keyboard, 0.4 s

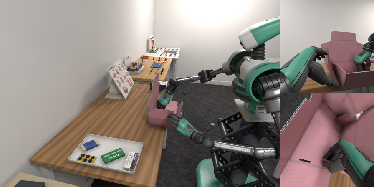R 179 642 1168, -14 92 36, -52 25 -82, 0, tips 15 33 124, 21 45 121, 5 45 122, -12 46 120, -27 48 109. L 214 566 885, -42 35 84, 62 78 -1, 88, tips 15 3 124, 20 -101 125, 4 -97 125, -13 -97 122, -28 -97 106. Base. Camera 1437, 0 40 92, 100 -1 0

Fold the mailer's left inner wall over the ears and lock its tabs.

L> d6 r3 w31 i13 q8 l4 z6 index 0 1 1 little 0 -1 0
